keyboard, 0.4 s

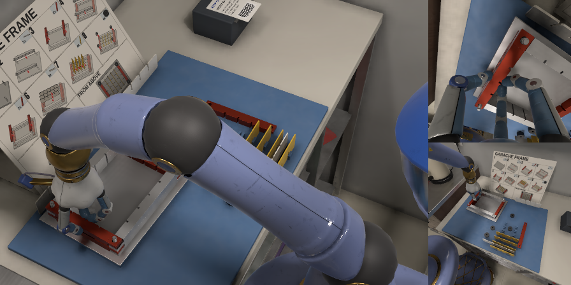R -261 1055 669, -2 100 -5, 53 5 85, 13, tips 0 -22 146, 7 9 141, -6 9 142. Base. Camera 1912, -1 78 63, 100 2 0

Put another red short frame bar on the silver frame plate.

> f6 x13
